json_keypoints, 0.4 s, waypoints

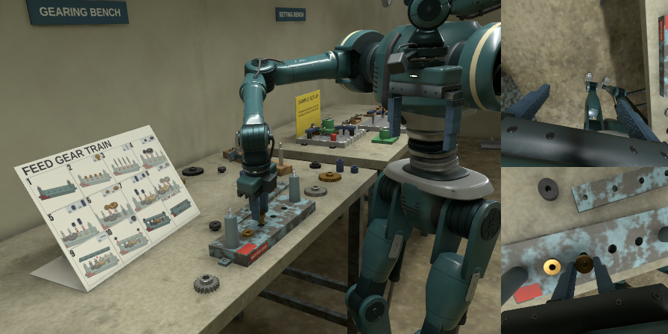R 476 -87 72, -12 -20 -97, -85 -48 20, 29. L 324 261 307, 0 0 -100, 0 -100 0, 110. Base. Camera 892 765 492, -40 -86 -30, -90 44 -6
{"right": {"points": [490.0, -63.4, 189.1, 496.6, -75.7, 67.4, 455.1, -99.2, 77.3]}, "left": {"points": [324.4, 261.1, 427.2, 324.4, 196.1, 307.2, 324.4, 326.1, 307.2]}, "base": [0.0, 0.0, 0.000]}

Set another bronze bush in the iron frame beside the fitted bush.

{"right": {"points": [488.6, -65.5, 185.3, 483.3, -84.7, 66.6, 466.2, -94.4, 70.6]}, "left": {"points": [324.3, 261.3, 427.1, 324.3, 196.2, 307.2, 324.3, 326.2, 307.1]}, "base": [0.2, 0.1, 0.000]}
